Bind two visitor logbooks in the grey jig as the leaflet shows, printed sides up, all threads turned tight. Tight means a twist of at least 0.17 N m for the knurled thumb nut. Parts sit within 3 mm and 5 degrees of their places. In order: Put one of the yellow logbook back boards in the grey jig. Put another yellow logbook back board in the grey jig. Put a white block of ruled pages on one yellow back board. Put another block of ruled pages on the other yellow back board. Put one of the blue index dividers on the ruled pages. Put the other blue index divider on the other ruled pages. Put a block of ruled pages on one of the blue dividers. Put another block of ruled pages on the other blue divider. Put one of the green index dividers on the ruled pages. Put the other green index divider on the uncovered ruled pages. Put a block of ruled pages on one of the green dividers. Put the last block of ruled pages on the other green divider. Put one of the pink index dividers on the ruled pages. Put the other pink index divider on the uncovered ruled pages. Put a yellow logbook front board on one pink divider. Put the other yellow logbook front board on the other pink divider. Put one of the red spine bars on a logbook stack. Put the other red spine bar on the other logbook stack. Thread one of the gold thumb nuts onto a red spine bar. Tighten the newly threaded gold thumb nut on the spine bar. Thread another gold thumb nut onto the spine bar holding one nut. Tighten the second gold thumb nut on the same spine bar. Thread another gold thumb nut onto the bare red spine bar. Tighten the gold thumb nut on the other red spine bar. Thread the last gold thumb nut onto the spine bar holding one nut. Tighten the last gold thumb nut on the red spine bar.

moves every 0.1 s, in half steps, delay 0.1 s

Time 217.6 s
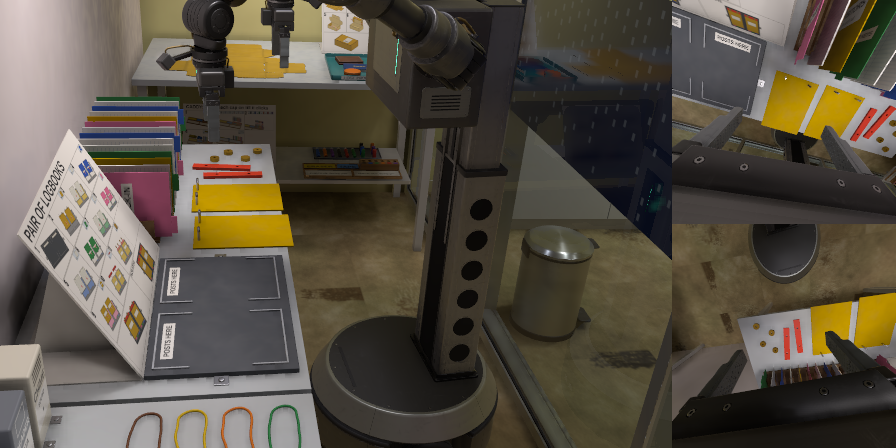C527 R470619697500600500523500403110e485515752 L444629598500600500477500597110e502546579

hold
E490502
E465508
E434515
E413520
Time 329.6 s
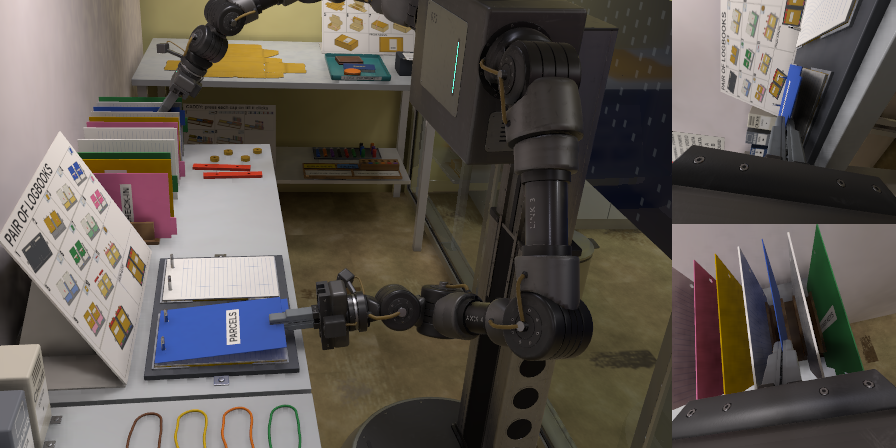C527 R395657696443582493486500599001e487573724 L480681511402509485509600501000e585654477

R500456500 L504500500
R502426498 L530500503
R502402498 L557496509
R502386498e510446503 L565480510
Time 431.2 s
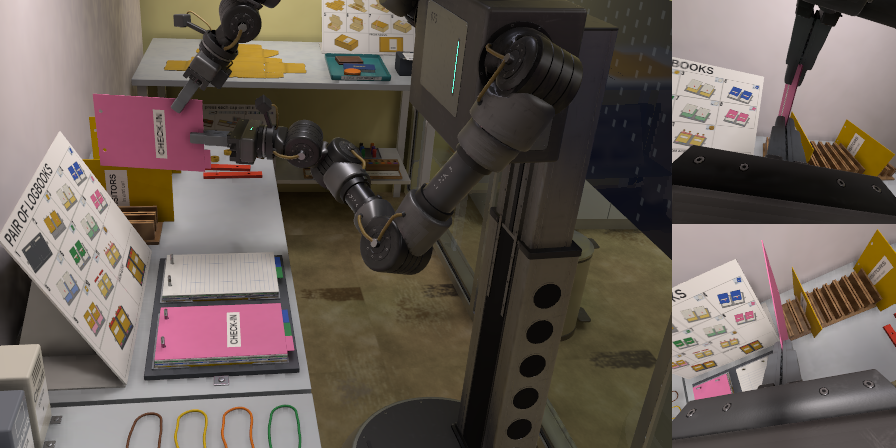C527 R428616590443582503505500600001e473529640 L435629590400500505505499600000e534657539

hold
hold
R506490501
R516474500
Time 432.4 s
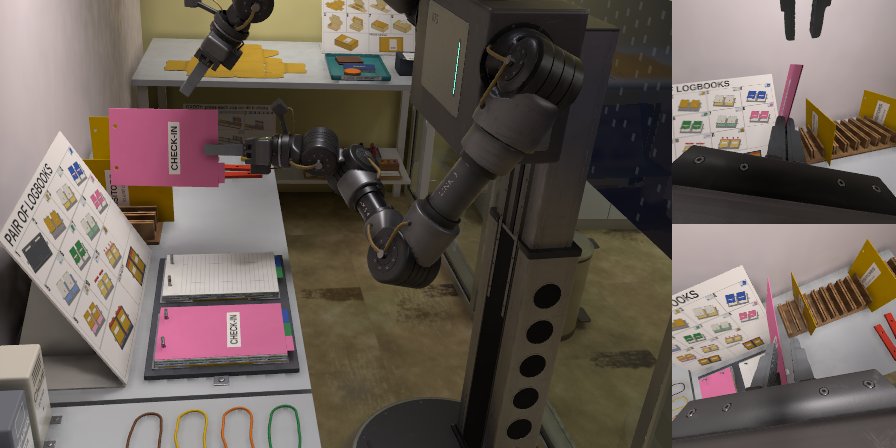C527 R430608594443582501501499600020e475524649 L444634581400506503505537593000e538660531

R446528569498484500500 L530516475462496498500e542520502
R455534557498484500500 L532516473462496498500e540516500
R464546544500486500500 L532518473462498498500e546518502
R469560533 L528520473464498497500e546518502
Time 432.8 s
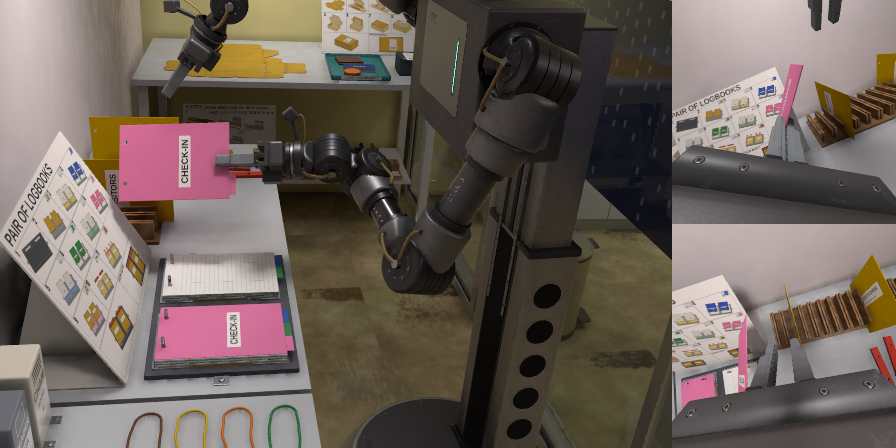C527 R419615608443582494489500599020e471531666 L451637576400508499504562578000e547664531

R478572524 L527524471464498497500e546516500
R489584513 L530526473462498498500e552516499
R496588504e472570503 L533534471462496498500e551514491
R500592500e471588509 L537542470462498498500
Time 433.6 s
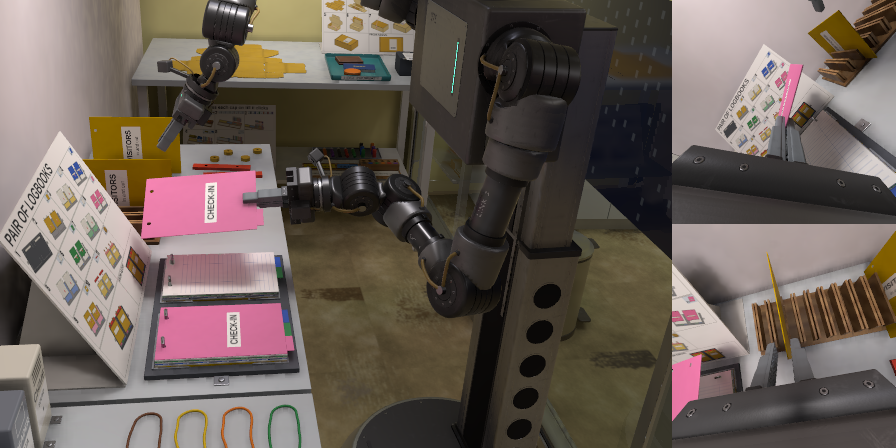C527 R415645613444582493488500599020e463553668 L465654564401510491506594533000e567669523

L536558474462496498500e555506489
R502500500500498500500 L532558477461496496500e556506495
L526556481470498497500e539502490
L515548489482500498500
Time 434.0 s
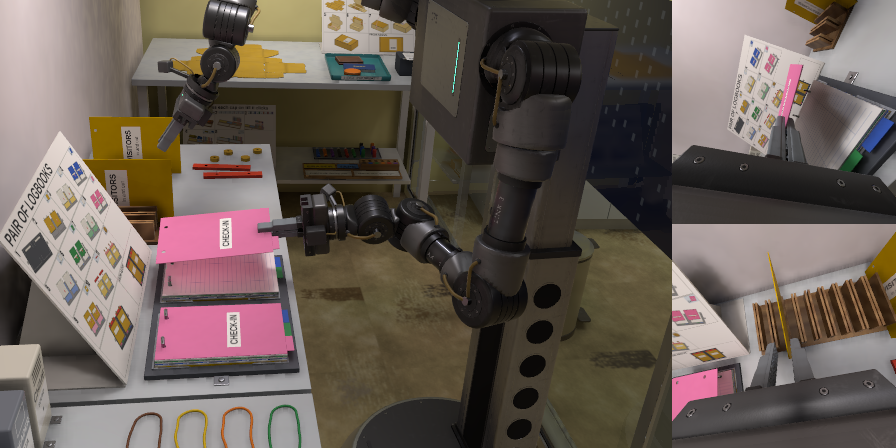C527 R415645612444582493487500599020e463553669 L472666558401509486509599506000e577670520

L507534493
L502516498
L500504500
hold
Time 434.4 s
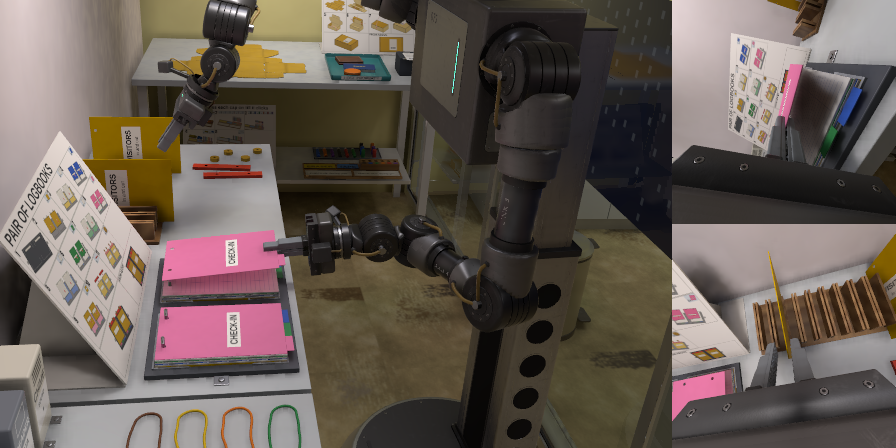C527 R415645612444582493487500599020e463553669 L473672557401509486509600501000e578670519

hold
hold
hold
hold
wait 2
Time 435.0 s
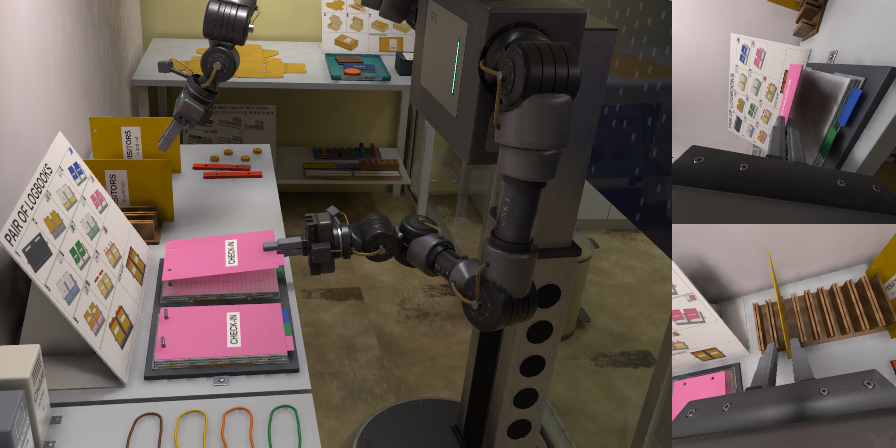C527 R415645612444582493487500599020e463553669 L473672557401509486509600501000e578670519

R486520499 L500506498500500502500
R472540497 L500512496
R466548497 L498514498
R467544495498500502500 L498512500
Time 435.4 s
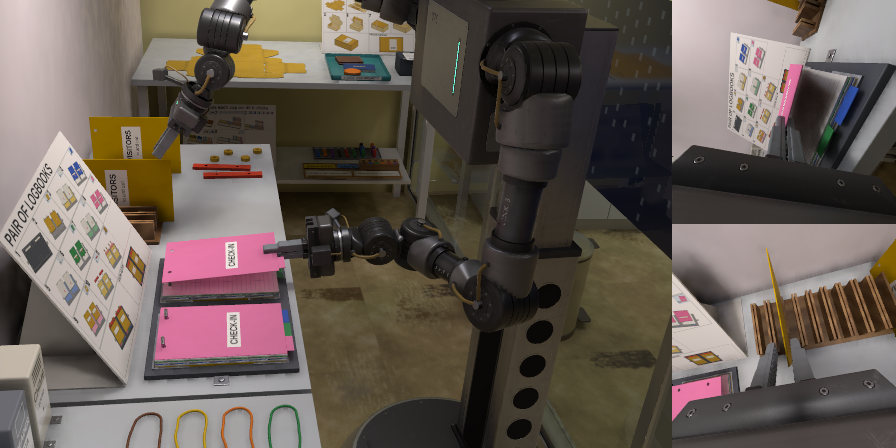C527 R409652612444582493487500599020e461559667 L473675557401509486509600501000e578669519

R478534496 L500508500
R486524499 L500506500
R492512501 L502506500
R498504498500500500480 L504508500
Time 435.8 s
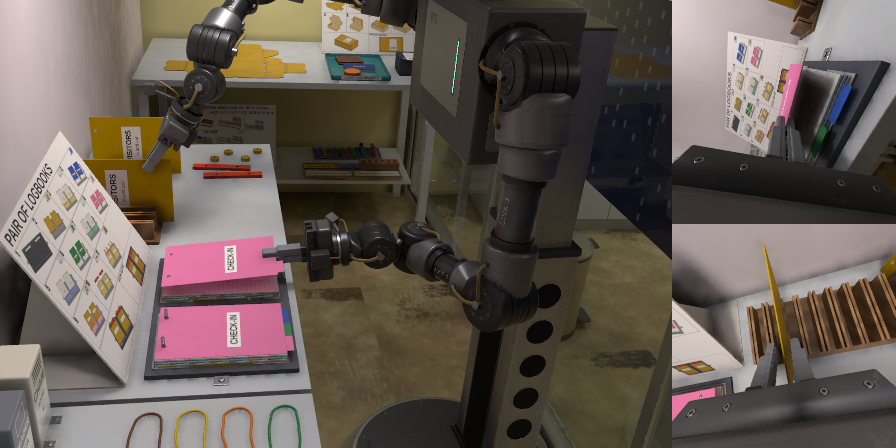C527 R407657612443582492487500599020e461564666 L473676557401509486508600501000e578669519

L502514500
R500498500 L500514500
L500510500
L500506502
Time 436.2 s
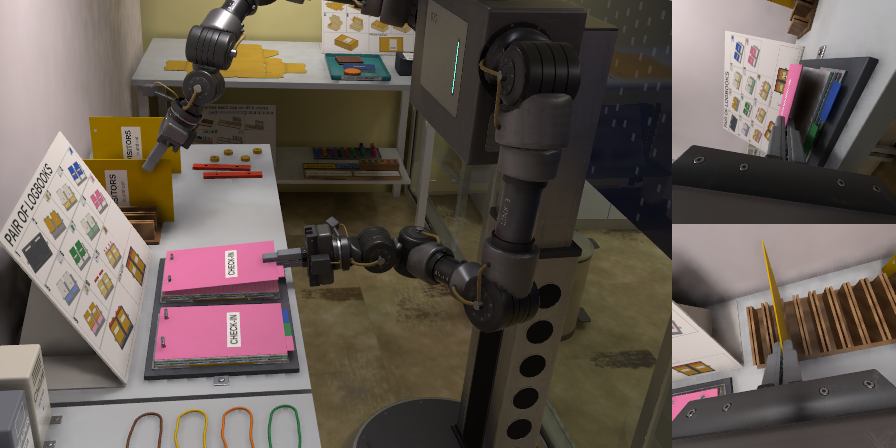C527 R406657611443582492487500599001e461564666 L473679557401509486508600501000e578670519

hold
L498502500
L500502498500500498500
hold
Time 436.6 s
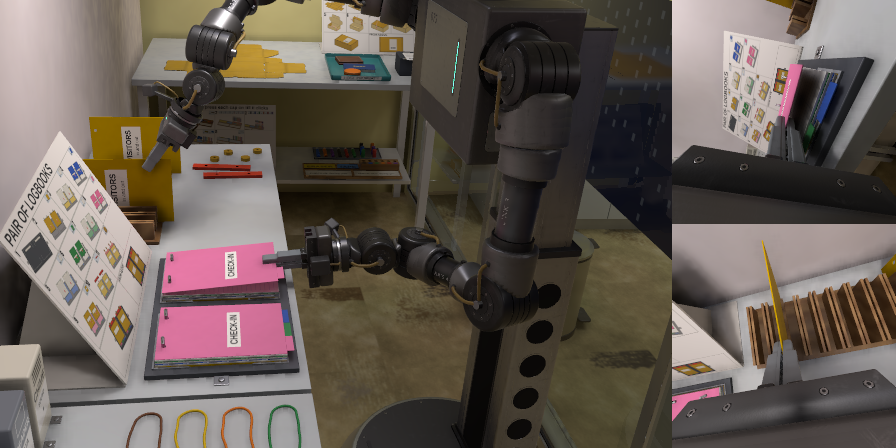C527 R406657612443582492487500599001e461564666 L473679557401509486509600501000e578670519

L502500500
hold
L500500500
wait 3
R502482500 L500500500500500500514
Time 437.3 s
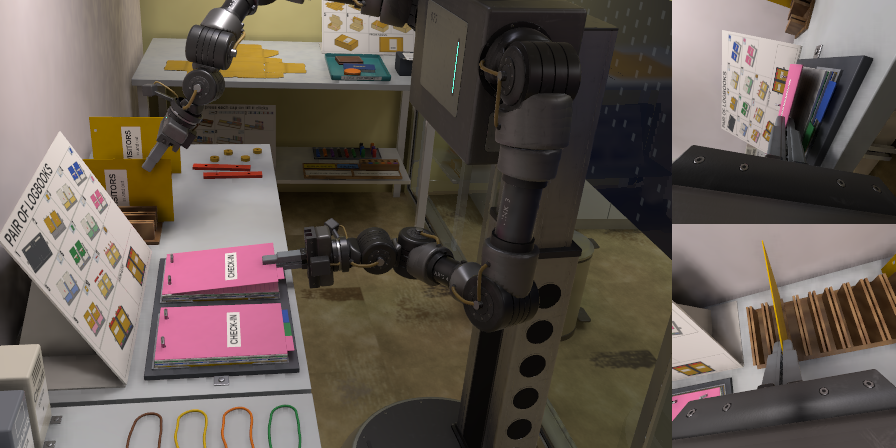C527 R406657612443582492487500599001e461564666 L473679557401510486509600501000e578670519

R502462500 L506500501
R500434500e508450503 L531498505
R500414500 L557496509
R502400500 L565480508
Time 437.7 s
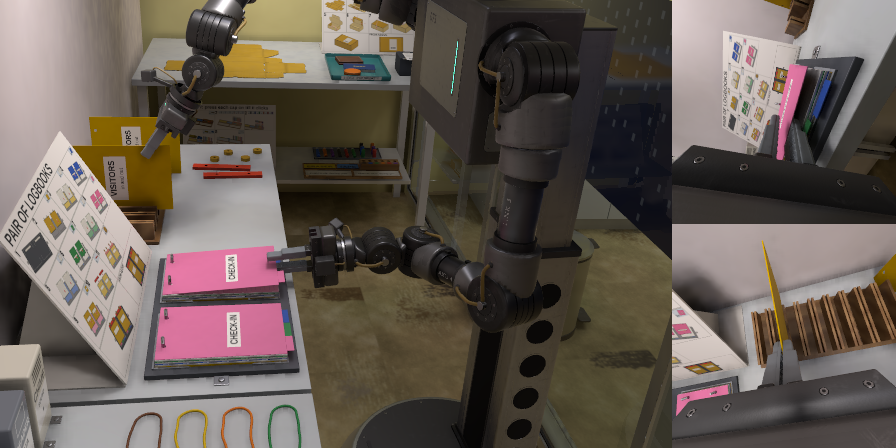C527 R406642612443582492487500599001e462555667 L481679558401510486510600501014e583670519

R502400500 L553460507
R500400500 L527436511502500500500
R500402500 L505422514506500499500e519502534
R502406496 L490432517518500502500
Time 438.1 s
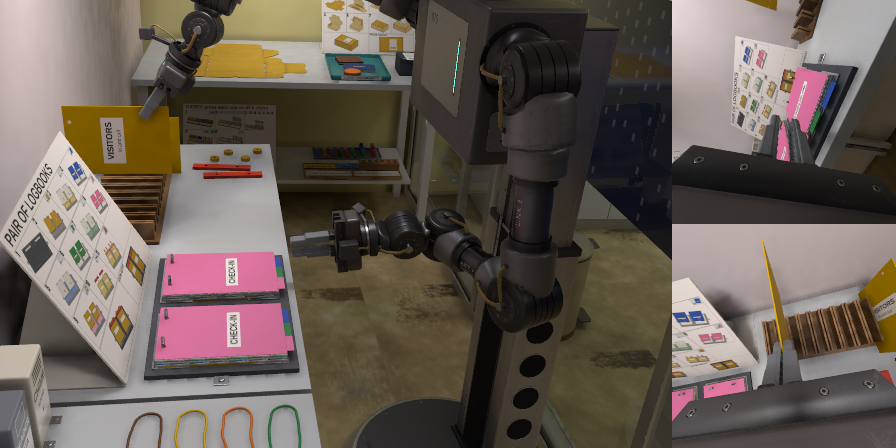C527 R407623611443582492487500599001e467542670 L486667560401511486510599503014e590670522

R511420489500502500500e521446488 L484454518531500505500
R529450471500508500500 L478466520537502505500
R547482449500512500500 L474470521539502504503
R558508436502516500500 L470472521539502504500
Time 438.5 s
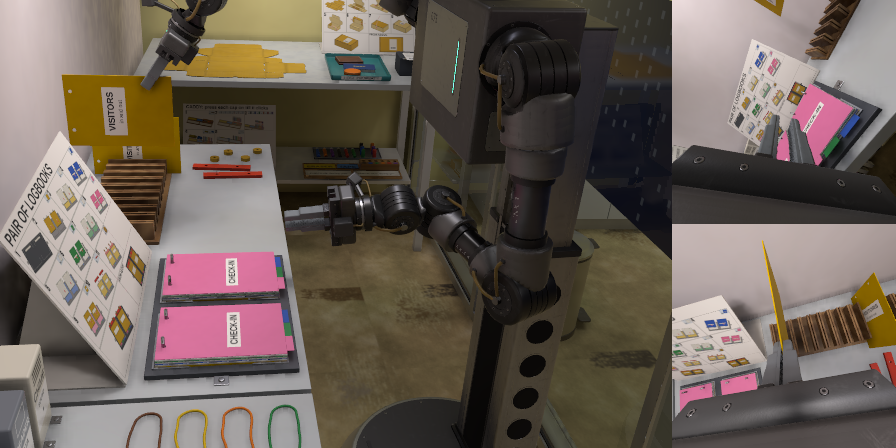C527 R413611606443582495492501600001e470533663 L481658565401511490507596528017e586670527

R564516432502518500500 L468472523539502504500
R568522431500516500500e509494403 L468472525536502503500
R566520435500514500500e521482402 L468470527536502503500
R543512462500510500500e520482432 L470468527539502504500
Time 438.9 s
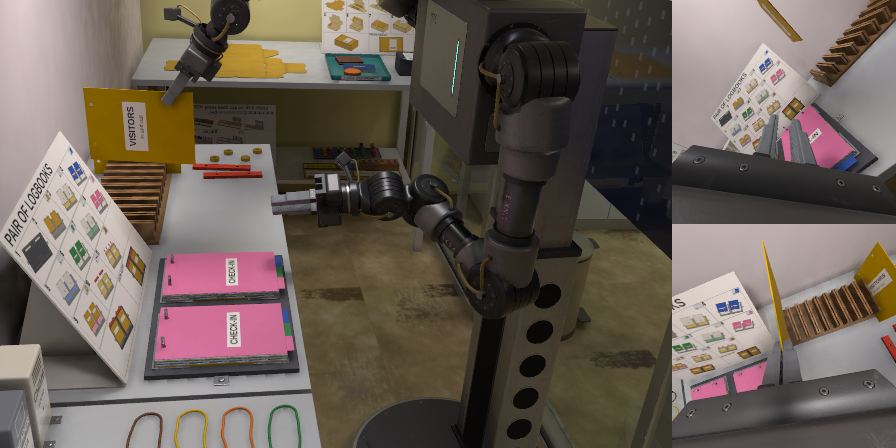C527 R426616592443582502503500600001e472531644 L474652570401510494506585553017e580670532

R515502487 L470470525539502504500
R500500500 L468472527537502505500
L467472529536502503500
L468470527538502502500
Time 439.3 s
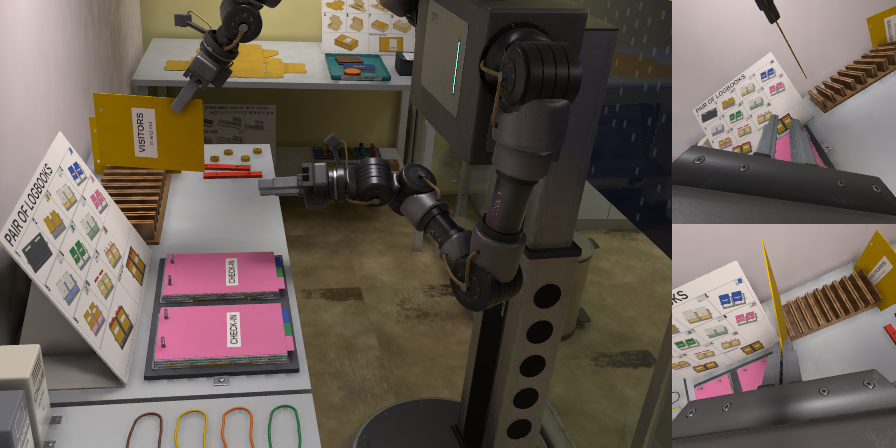C527 R428616590443582503506500600001e473530640 L468646575400509498504567574017e573670537

L470470523539504504503e461496514
L470470521537504505500e463494512
L468470523537502505500e466492517
L468470527539502504500e468490521
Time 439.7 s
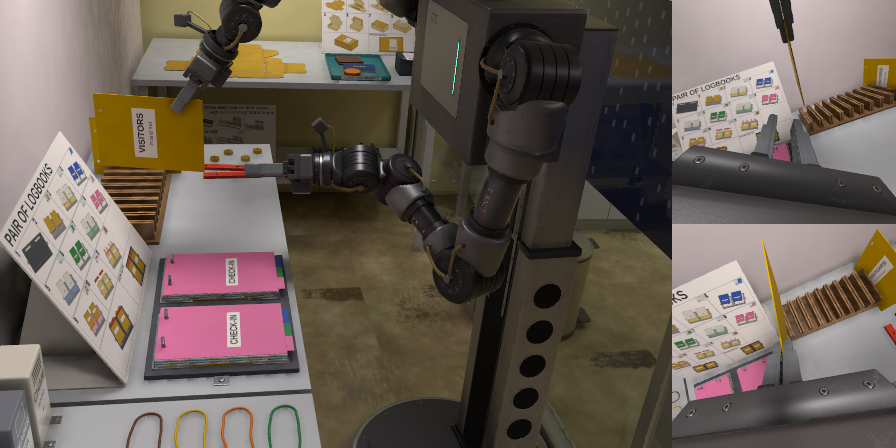C527 R428616590443582503505500600001e473530640 L460639581400505502504540591020e566668541

L472472525536502503500e467492517
L483482516522502502500e468494501
L494492505e466496481
L498498500502500500500e467494475
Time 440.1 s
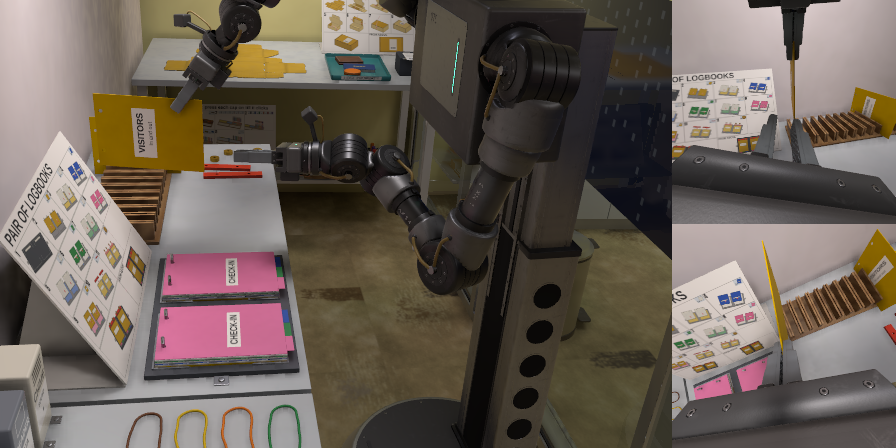C527 R428616590443582503505500600001e473530640 L457636584400504503504527596020e559667542

L489488507514500501500e478494498
L478478518526502503500
L481482516520502502500e475494506
L493492507e469492487
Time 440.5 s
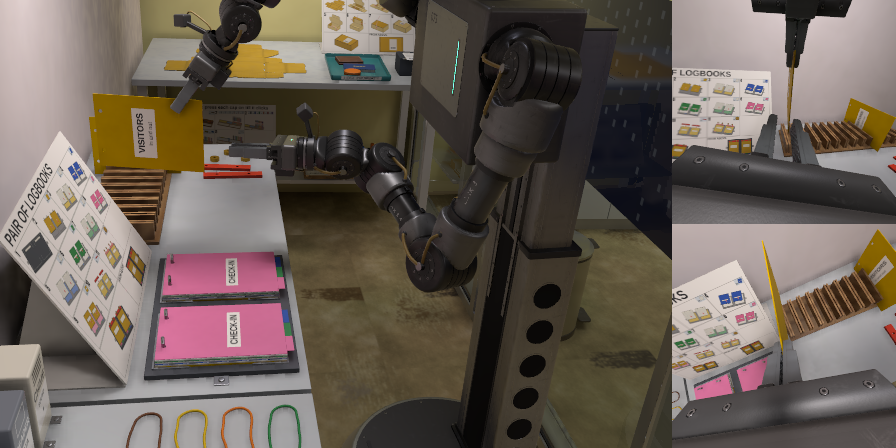C527 R428616590443582503505500600001e473530640 L454633586400502504504515599020e554665542

L500500500502500500500e466492477
L490490505514500501500e467490489
L477478516526502503500e469488507
L460480518522502502500e458482504
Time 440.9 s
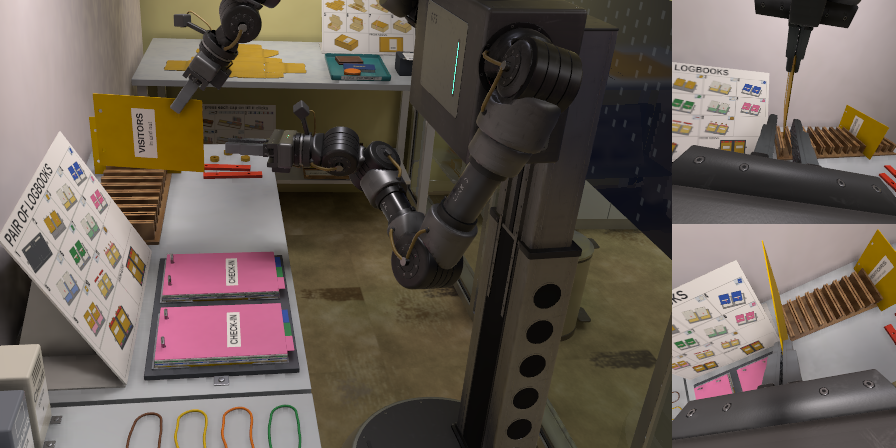C527 R428616589443582503505500600001e473530640 L451630588400500505505504600020e547663540

L447492511e449478495
L442498504502500500500e453478492
L444500501
L456500502
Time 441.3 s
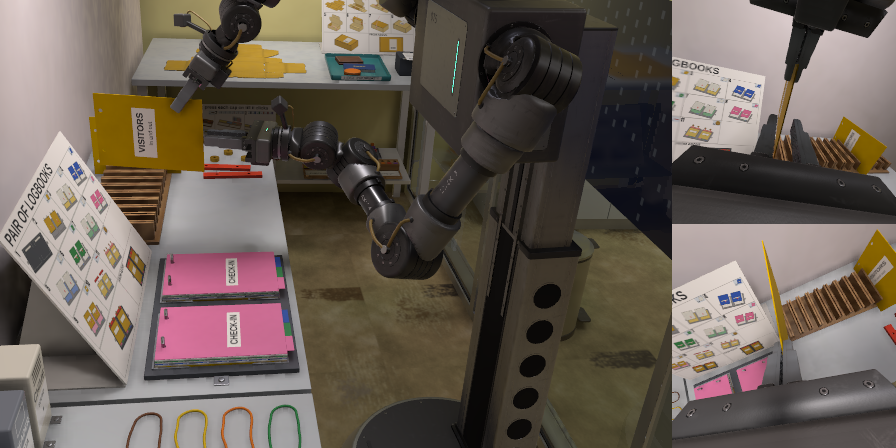C527 R428616590443582503505500600001e473530640 L439629589400500505505500600020e537659539

L470500503
L486500501
L496500500
hold
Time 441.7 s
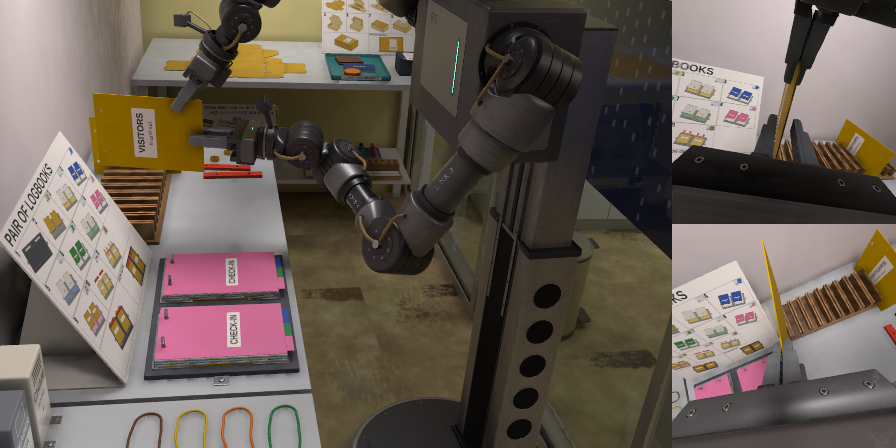C527 R428616590443582503505500600001e473530640 L435630590400500505505500600020e535658539

L502498500500500500480
hold
hold
L500500500
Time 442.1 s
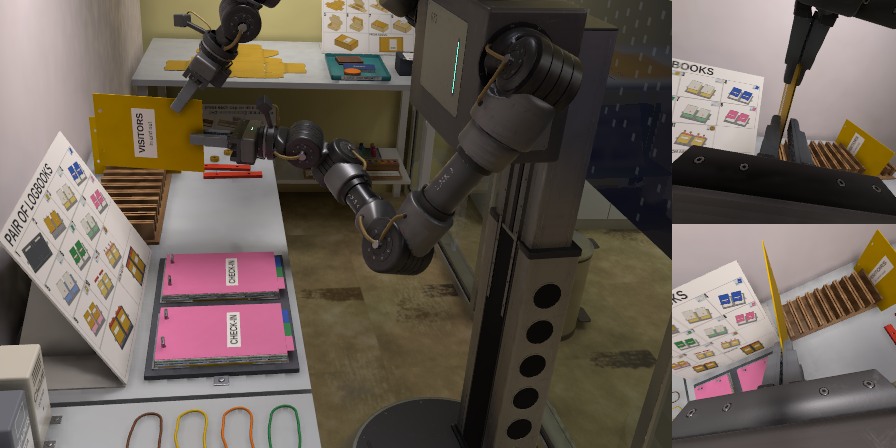C527 R428616590443582503505500600001e473530640 L435629590400500505505500600001e535658539

hold
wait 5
R500500500500500500519
hold
hold
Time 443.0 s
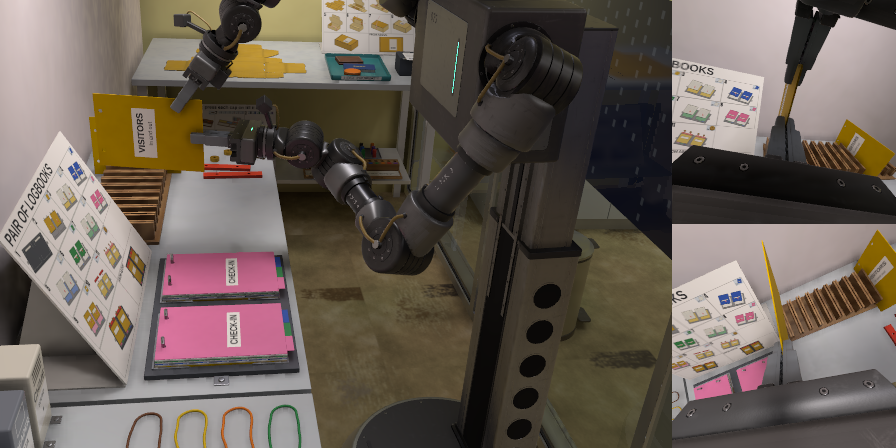C527 R428616590443582503505500600001e473530640 L435629590400500505505500600001e535658539

hold
hold
hold
R506492499
R518476498
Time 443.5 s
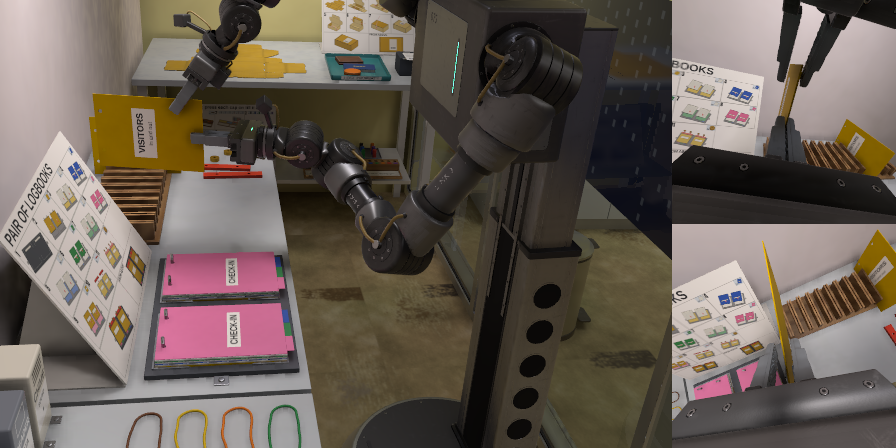C527 R428616590443582503505500600020e473530640 L435630590400500505505500600001e535658539

R528462497 L505502493494500501500
R532456499e530454495 L520506476482500500500
R526462500e533452493 L530512461470498497500
R516478498e522472494 L534514453464498497500
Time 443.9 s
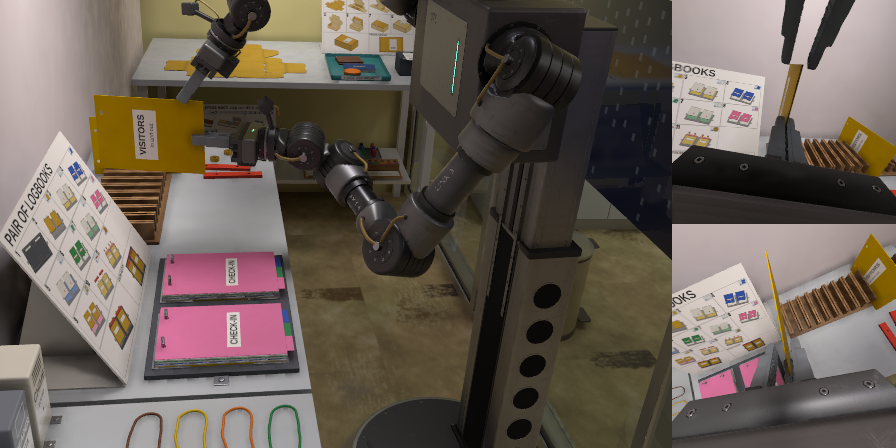C527 R434607590442582503505500600020e478521640 L439631585400501505505513599001e536659535

R501496512 L531514451464498497500
R481506552500498500500 L528514453464498497500
R468510589500494500500 L528516457464496497500
R468510606500494500500 L530514459464496497500e519508466
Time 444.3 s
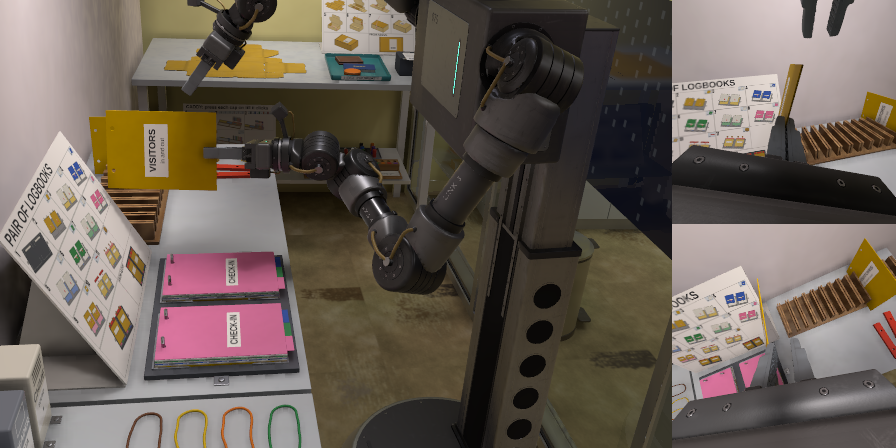C527 R431608599442582502503500600020e477521650 L445634575400505502504539592001e541661527

R470508605500494500500 L532512459464498497500e519506464
R471506599500494500500 L532512455466498497500e525508469
R469508597500494500500 L531516451466496497500e542514478
R469508597500494500500 L529516451464496497500e548516481
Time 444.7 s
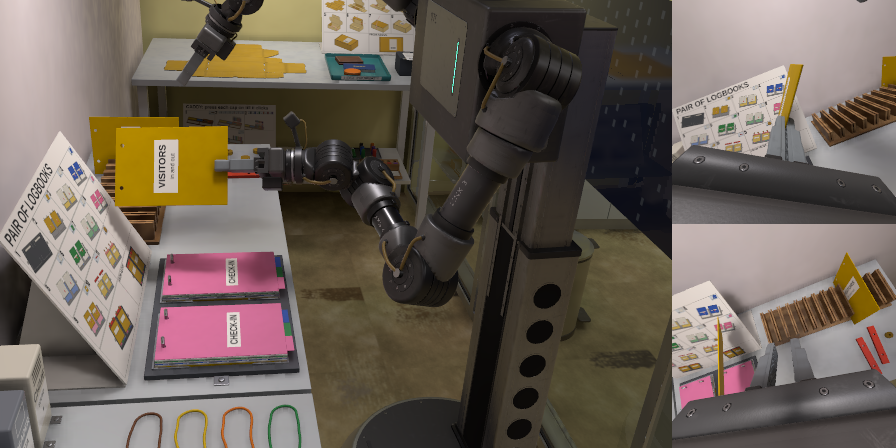C527 R426609618442582500499500600020e476524674 L451637567400507500504559581001e547663520

R470510601500494500500 L530516455464498497500
R470510603500494500500e515544611 L530518455464498497500
R469508599500494500500e520550607 L531522449466498497500e551510471
R467508600500494500500e526552600 L536532432466496497500e568510453
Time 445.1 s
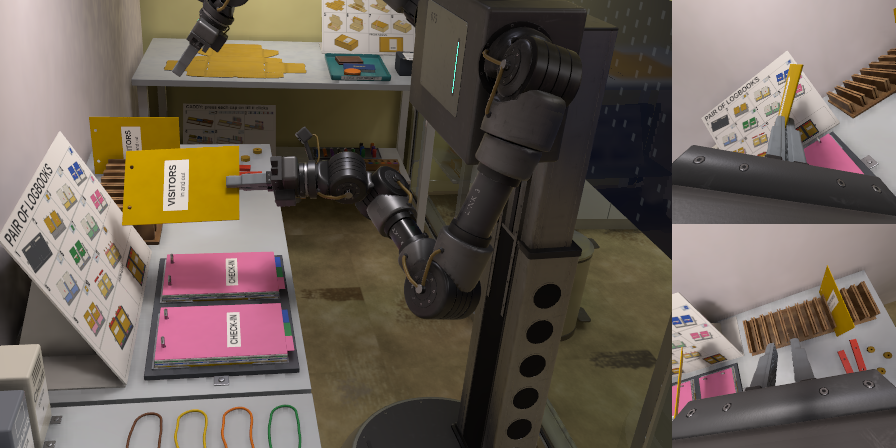C527 R419611640443582497495500600020e480532697 L458640557400509496504578562001e556665514

R469508599500494500500e529556594 L542542418466496497500
R471508597500496500500e532552583 L544548413468498499500
R471512593500496500500e533544571 L542552416468498499500
R474518583500494502500 L538552416468498497500
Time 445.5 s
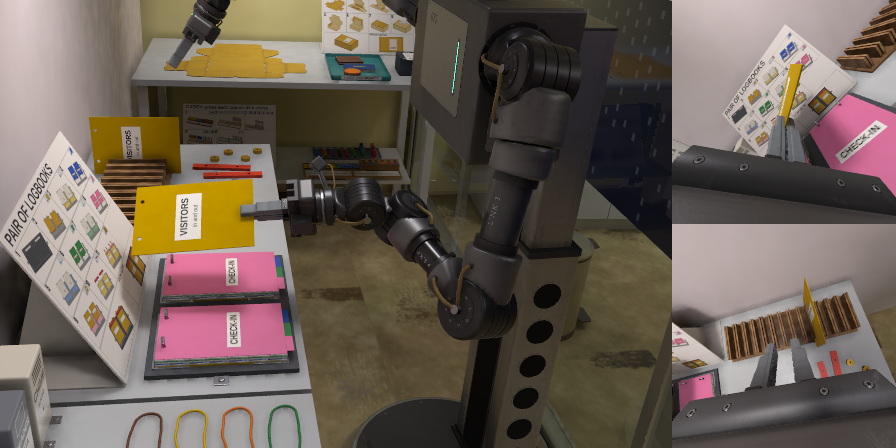C527 R412613661443582494491500600020e486543715 L467650540401509492505591541001e570663496

R477530575500494502500e523548548 L538554416466498497500
R480546564500496500500e516554539 L540554416466498497500
R484562548 L538552418468498497500
R491578529 L536552418468498497500
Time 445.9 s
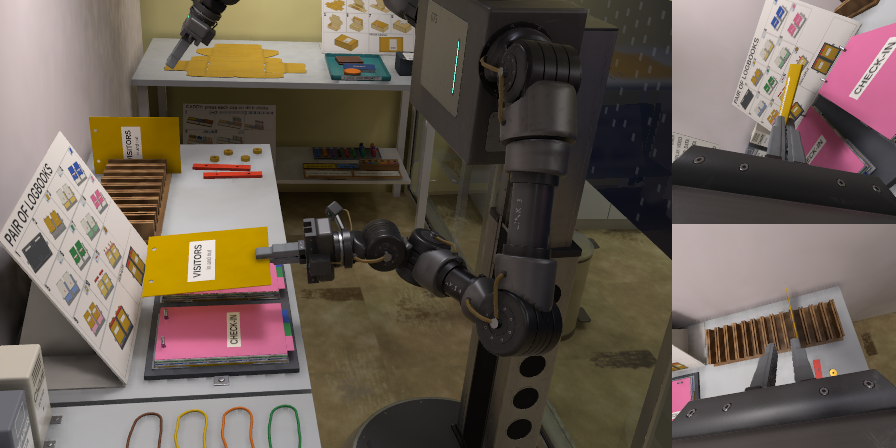C527 R407621676443582492487500599020e490553723 L475661522401509488507598517001e581656480

R495594515 L532552433472498497500
R498602504 L518544460484498500500
R500588502 L507532485
R500550500
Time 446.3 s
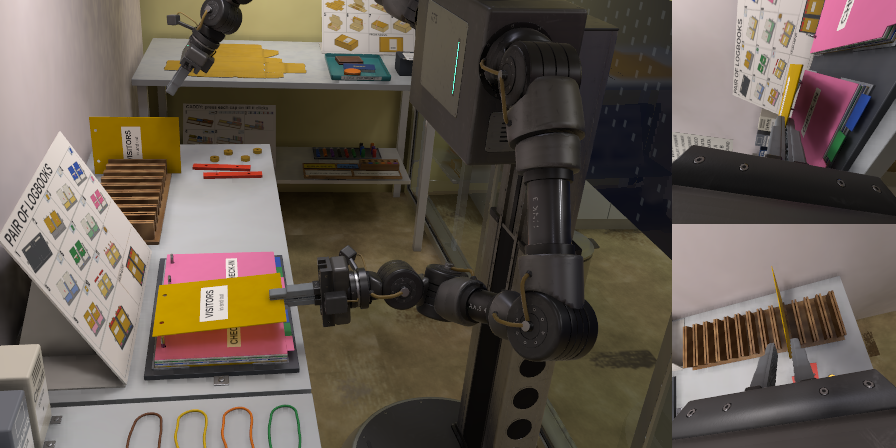C527 R406643679443582493487500599020e488563724 L480672510401508486508600501001e586652474

hold
L502500500
L502500498
R502498500
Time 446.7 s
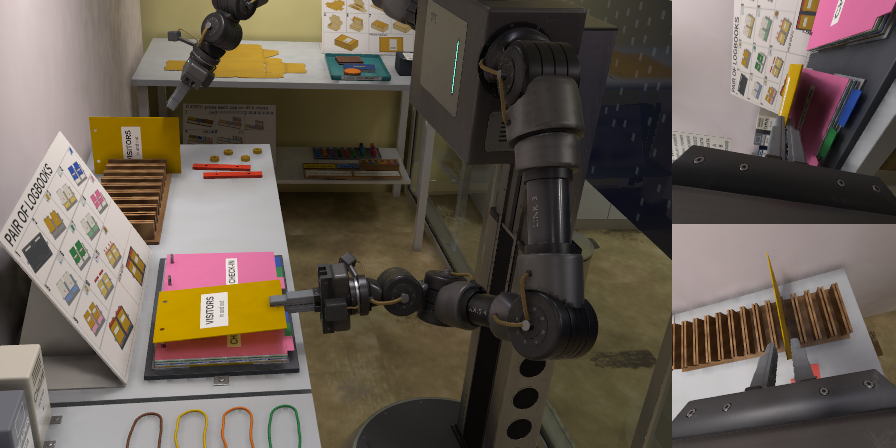C527 R406645679443582492487500599020e487564724 L480672511401508486508600501001e586652475

hold
hold
R500500500
hold
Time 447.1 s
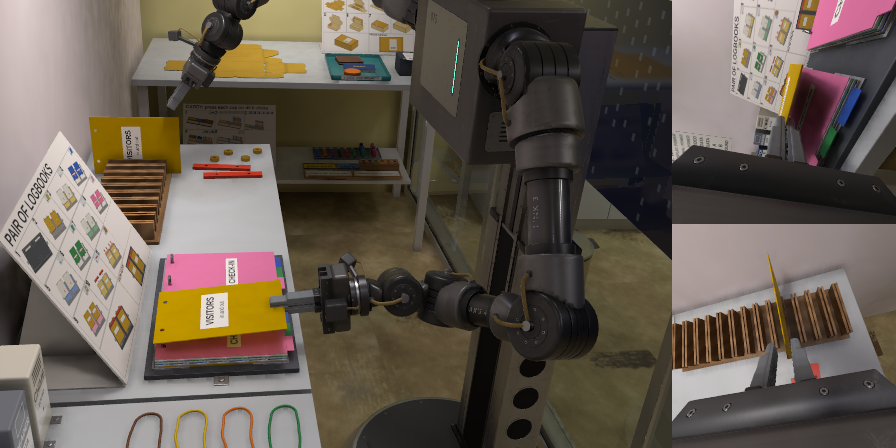C527 R406645679443582492487500599020e488564724 L480672511401508486508600501001e586652475

hold
R486520497e487504487 L500506500
R472542497e476512476 L500512498500500498500
R467548495502498500500 L500514498
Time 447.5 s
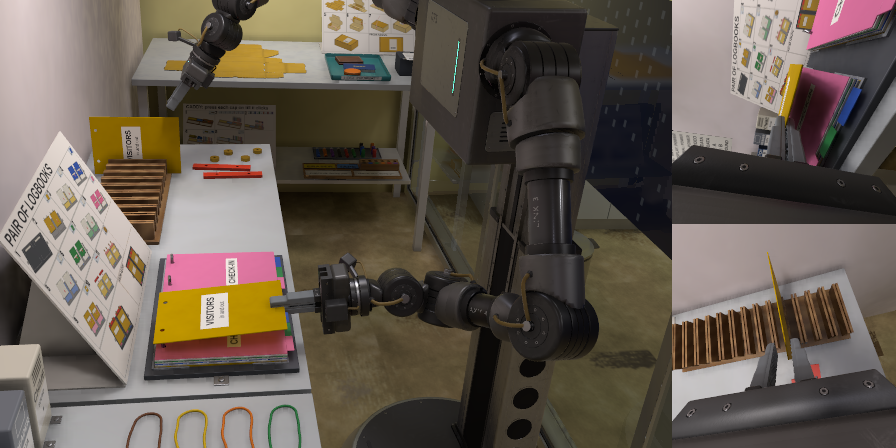C527 R405647678443582492487500599020e485565721 L481673510401508486508600501001e586652475

R469542495 L500512500
R478534496 L500508500
R486524497 L500506500
R492512499 L502506500
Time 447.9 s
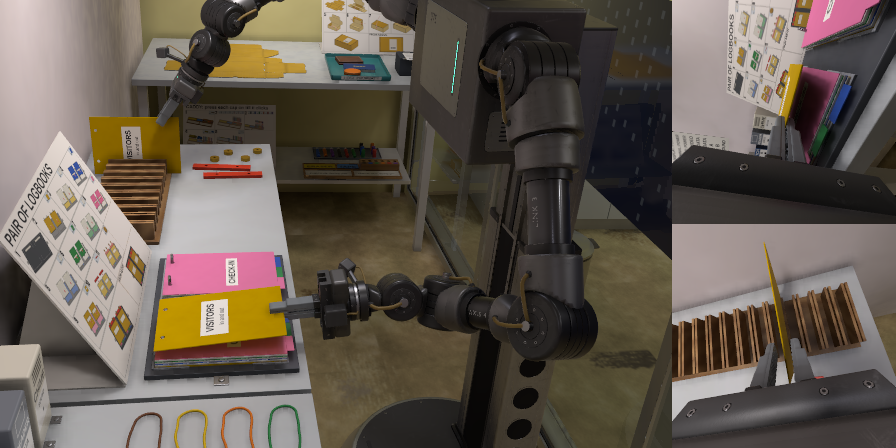C527 R399656677444582493486500599020e481570717 L480675510401509486509600501001e586652475

R496502500500500502480 L502508502
L502510500
L500514498
L500512500
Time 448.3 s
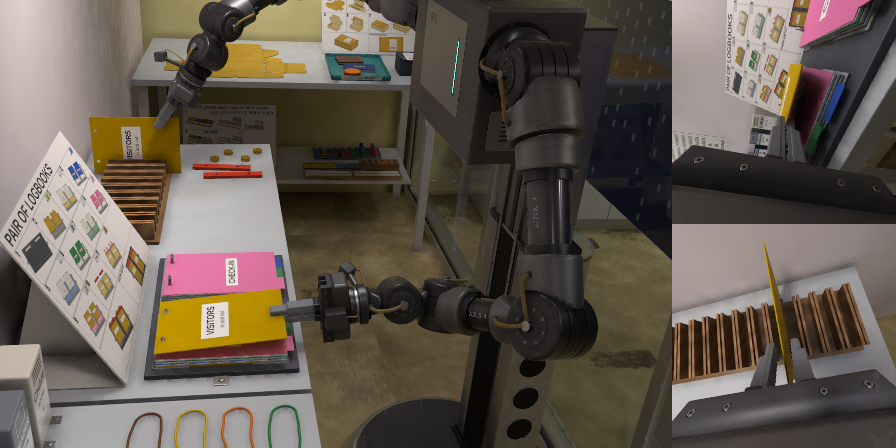C527 R398657677443582493486499599013e481570717 L481677510401509486509600501001e587653476

L500506502
L498504502
L498502500500500498500
L500500498500500498500
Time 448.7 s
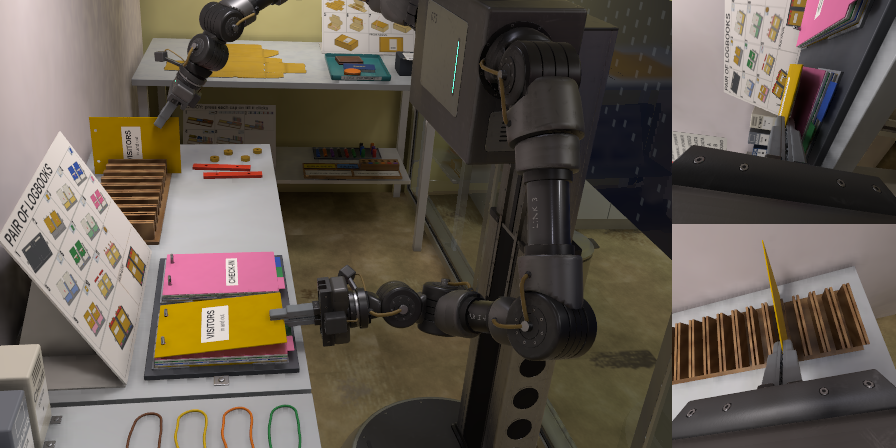C527 R398657677443582493486499599001e481570717 L480679510401509486509600501001e586653477

L502498498500500498500
L502498500
hold
L500500500
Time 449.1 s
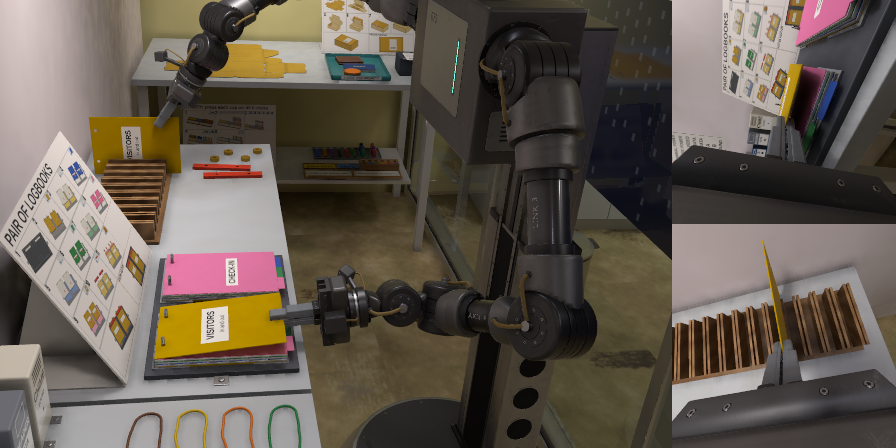C527 R398657677443582493486499599001e481570717 L480679510402510486510599501001e586653476

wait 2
R500482500 L500500500500500500513
R500458500 L506500501
R500428500 L531500505e516496496
R502406500 L557496509e534494495
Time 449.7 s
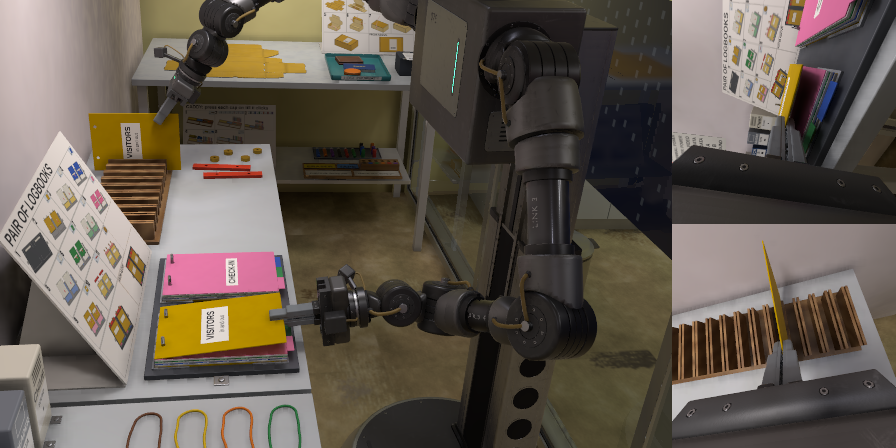C527 R398649677443582493486499599001e482566718 L483679511402510486510599501014e588653476

R502394500 L563480508e539490492
R502390500 L555460509
R500392498 L529436513502500500500
R498396496e511444493 L506422524506500501500
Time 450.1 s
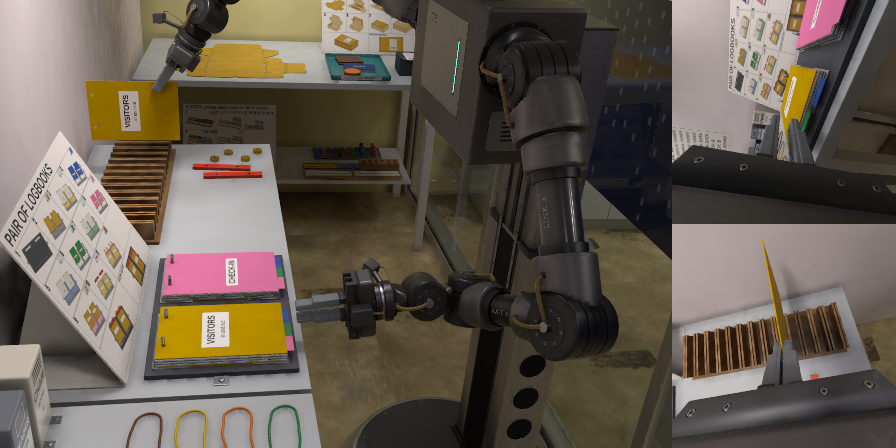C527 R398626677443582492486500599001e485555719 L494671513402511486511599502014e595651474

R501408488500502498500 L487434535518500502500
R507424473 L476454544530500503500
R519456444500504500500 L469464555537502505500
R526484417500504500500 L464470562539502504503
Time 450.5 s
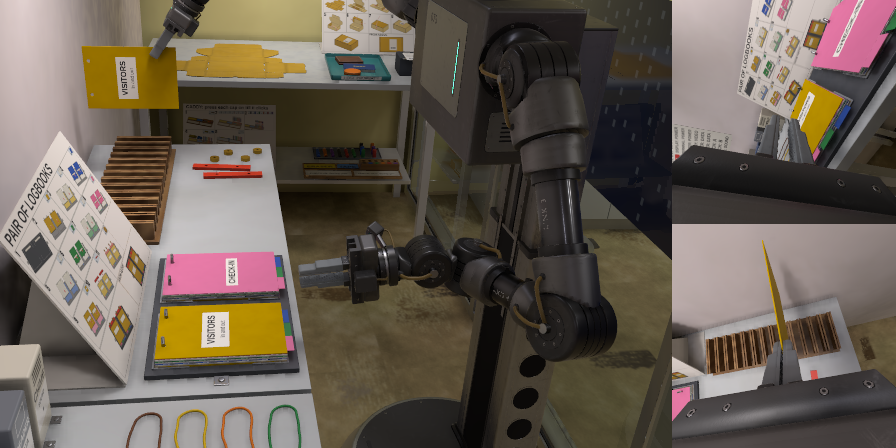C527 R399611673443582493487500599001e485546716 L490660521401511488509598517014e591655480

R531502405500506500500 L462472564539502504500e455532553
R533508400500506500500 L462472564539502504500
R535508400500506500500e465476433 L462472564537502505500
R536506398500506500500e466472423 L462470566537502505500
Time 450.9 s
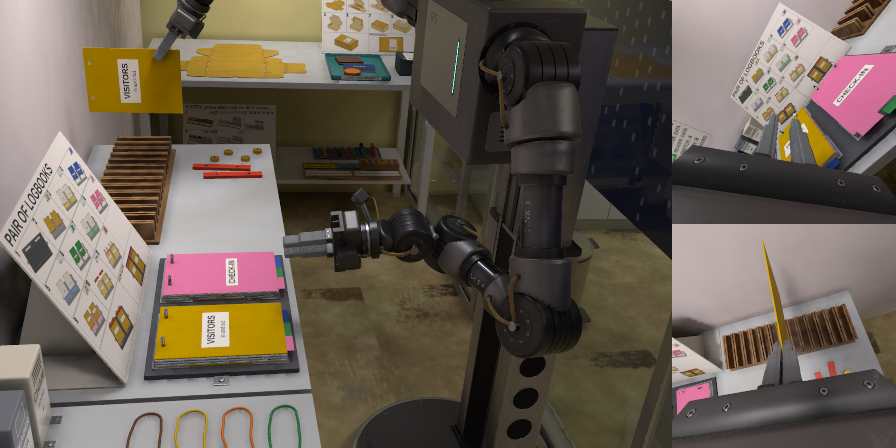C527 R406611653443582495492500600001e479542704 L482654534401511492506589544017e582662492

R535506400500506500500 L464470566539502504500
R535508400500506500500 L464472564538502502500
R533508400500506500500 L464472564536504503500
R533506400500506500500 L462470564537504505503
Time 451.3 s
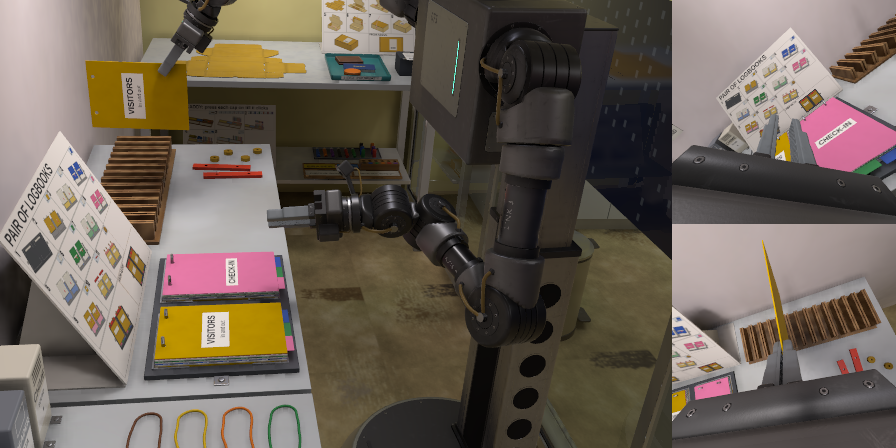C527 R414613632442582498497500600001e472538685 L474648548401510496505574567017e573667506

R535508400e486472393 L464470564537502505500e451506559
R536506398500504500500e497464384 L464470566539502504500e450504561
R537504402500506500500e499476386 L464470564538502502500e453500559
R537506400500506500500e501488385 L464470564538502502500e456498561
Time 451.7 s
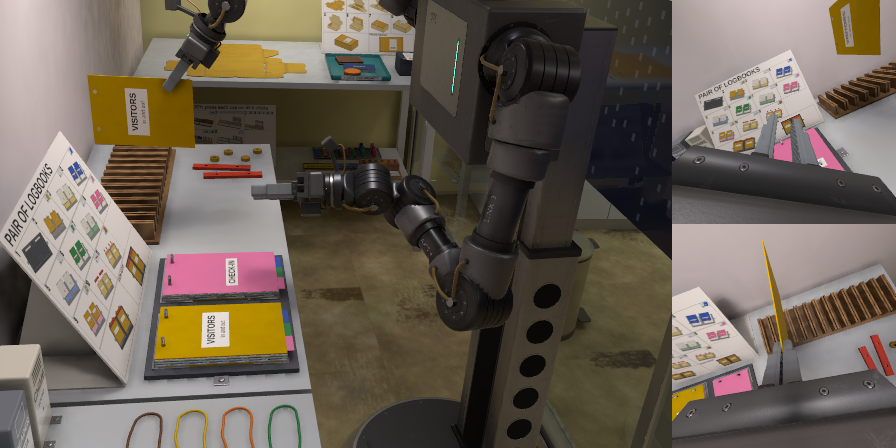C527 R421614611442582501500500600001e470533661 L466642562400507500504553585020e563668519

R534508398500506500500e515482380 L462470564536502503500
R531508407500506500500e520486390 L462472566537502505500
R521502442e514494432 L464470564539502504500
R510500479 L468472559536504503500
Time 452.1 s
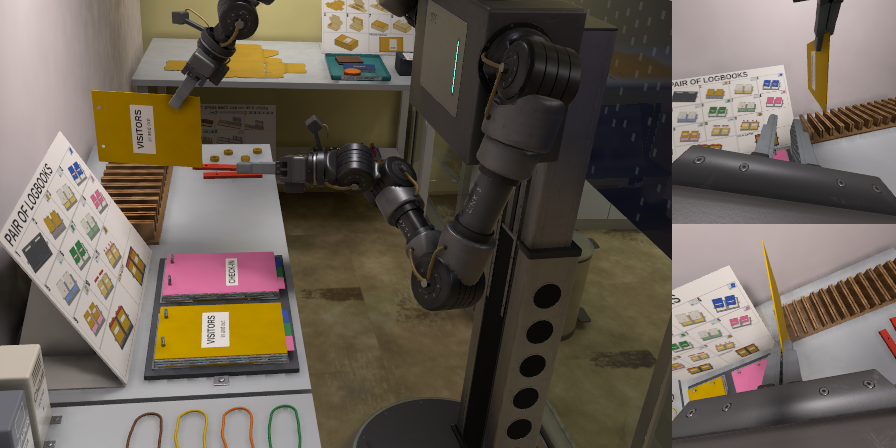C527 R428616590443582503505500600001e473530640 L458636576400504503504527596020e554666532

L480482540522502502500e466488521
L492494519e463488491
L496498504502500500503e464488481
L488488517512502501500e477490512
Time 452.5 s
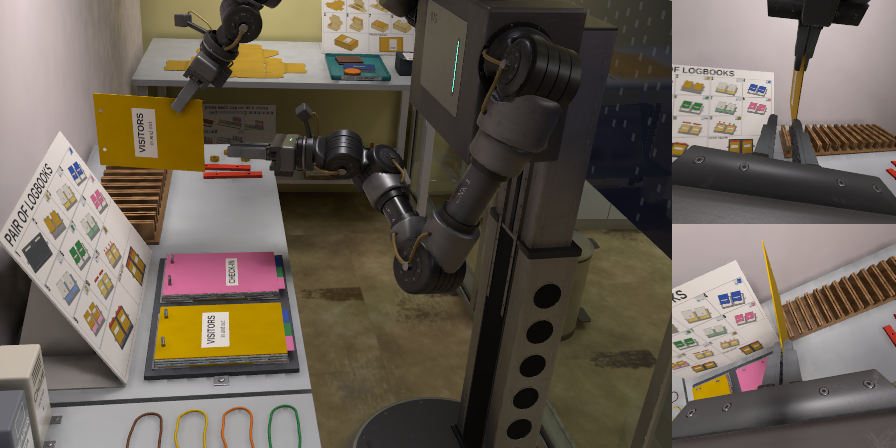C527 R428616590443582503505500600001e473530640 L454633583400502504504514599020e546664533

L472478543526502501500
L456482540522502502500
L444494521
L440500506
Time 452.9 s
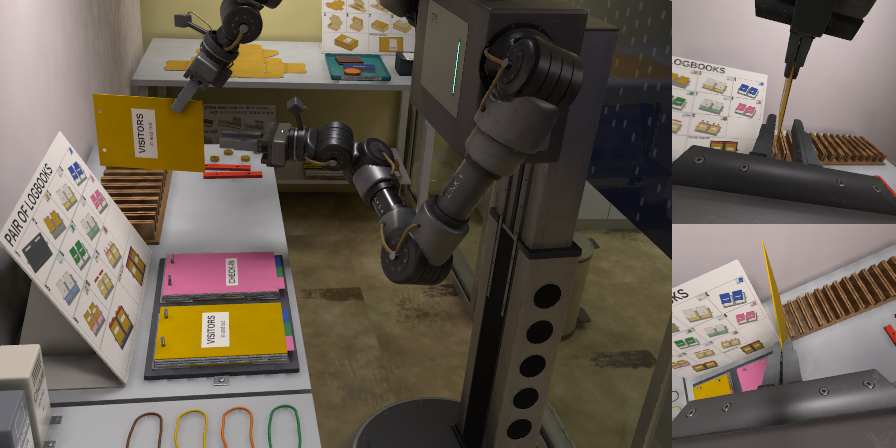C527 R429616590442582503505500600001e473530640 L447629589400500505505500600023e540660539

L446500499
L460500498500500500500
L474500500
L486498503
